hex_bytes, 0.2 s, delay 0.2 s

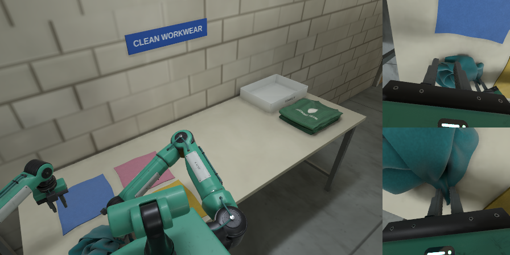R -330 1009 603, -1 100 -1, 23 2 97, 15. L -586 826 642, 0 100 -1, 84 0 54, 31. Base. Camera 1025, -3 58 81, 100 5 0

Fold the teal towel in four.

800800800800800800EAD800800800800800800B90800800800
